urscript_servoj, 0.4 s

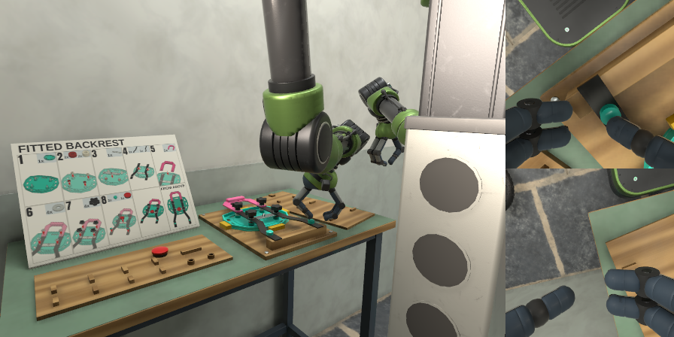R joints 29 -15 128 -37 -95 -120, 306 -425 167, 0 0 -100, 15 99 0, 23, tips 0 -20 129, 12 20 131, -12 20 131. L joints -66 8 85 -38 -108 -72, 304 -119 50, 1 1 -100, 65 76 1, 27, tips 0 22 131, 12 -22 130, -12 -22 131. Torso joints 740. Base. Camera -286 510 355, 81 -56 -19, -57 -82 0
servoj([0.5130, -0.2566, 2.2334, -0.6501, -1.6587, -2.0999]) # right
rq_move(208) # right
set_thumb([0.000, -0.020, 0.129]) # right
set_index([0.012, 0.020, 0.131]) # right
set_middle([-0.012, 0.020, 0.131]) # right
servoj([-1.1535, 0.1353, 1.4761, -0.6714, -1.8828, -1.2537]) # left
rq_move(201) # left
set_thumb([0.000, 0.022, 0.131]) # left
set_index([0.012, -0.022, 0.130]) # left
set_middle([-0.012, -0.022, 0.131]) # left
set_torso([0.740])
set_base([0.000, 0.000, 0.0000])

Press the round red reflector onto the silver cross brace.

servoj([0.5116, -0.2574, 2.2357, -0.6510, -1.6601, -2.0995]) # right
set_index([0.012, 0.019, 0.131]) # right
set_middle([-0.012, 0.019, 0.131]) # right
servoj([-0.9837, -0.0629, 1.7624, -0.7042, -1.7845, -1.5172]) # left
rq_move(164) # left
set_thumb([0.000, 0.032, 0.130]) # left
set_index([0.012, -0.030, 0.130]) # left
set_middle([-0.012, -0.029, 0.130]) # left
set_base([0.000, 0.000, 0.0002])
